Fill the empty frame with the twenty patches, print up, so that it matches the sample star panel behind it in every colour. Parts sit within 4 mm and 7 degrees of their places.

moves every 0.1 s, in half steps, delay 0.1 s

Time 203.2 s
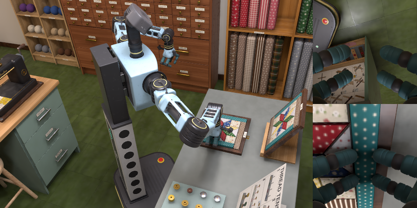C539 R543805534500600500461500408016t519484609i519517609m481516609r481484610e513719470 L496788692500600500564500577030t519523609i519477609m481477609r481523609e423717709

R500498500t500495500i500504500m500505500r500495500
hold
Rm500501500
hold
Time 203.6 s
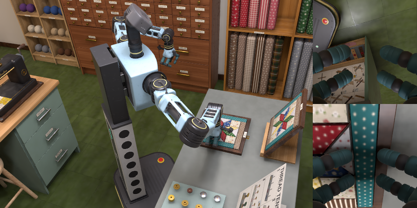C539 R543805534500600500461500408026t519479609i519521609m481522610r481479610e513719470 L496788692500600500564500577030t519523609i519477609m481477609r481523609e423717709

R498498500
R498496500
R498494500
R498492500
R498490500
R498490500
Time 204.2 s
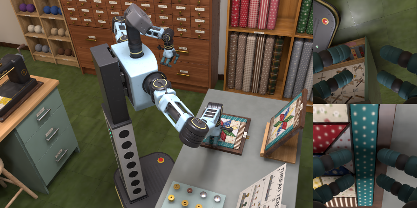C539 R543804534500600500461500408026t519479609i519521609m481522610r481479610e513719470 L496788692500600500564500577030t519523609i519477609m481477609r481523609e423717709

hold
hold
hold
Rt500505500i500495500m500495500r500506500
hold
